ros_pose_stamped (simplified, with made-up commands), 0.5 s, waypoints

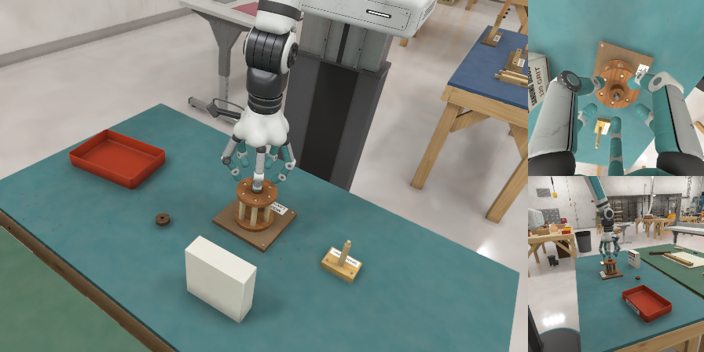R 522 54 144, 0 0 -100, -74 67 0, 61, tips 0 -39 147, 37 -12 147, 22 31 146, -23 31 146, -37 -12 147. Camera 1054 316 617, -70 -33 -63, -49 87 10
pose: {position: {x: 0.5217, y: 0.0542, z: 0.1437}, orientation: {x: -0.406, y: 0.914, z: -0.001, w: 0.000}}
gripper: {position: 0.0613}
thumb: {thumb_x: 0.0000, thumb_y: -0.0389, thumb_z: 0.1468}
index: {index_x: 0.0373, index_y: -0.0118, index_z: 0.1468}
middle: {middle_x: 0.0225, middle_y: 0.0311, middle_z: 0.1462}
ring: {ring_x: -0.0228, ring_y: 0.0312, ring_z: 0.1463}
little: {little_x: -0.0366, little_y: -0.0120, little_z: 0.1467}

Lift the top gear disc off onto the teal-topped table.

pose: {position: {x: 0.5188, y: 0.0595, z: 0.1357}, orientation: {x: -0.406, y: 0.914, z: 0.001, w: -0.001}}
gripper: {position: 0.0578}
thumb: {thumb_x: 0.0000, thumb_y: -0.0349, thumb_z: 0.1468}
index: {index_x: 0.0333, index_y: -0.0108, index_z: 0.1468}
middle: {middle_x: 0.0215, middle_y: 0.0291, middle_z: 0.1462}
ring: {ring_x: -0.0208, ring_y: 0.0292, ring_z: 0.1463}
little: {little_x: -0.0326, little_y: -0.0110, little_z: 0.1467}
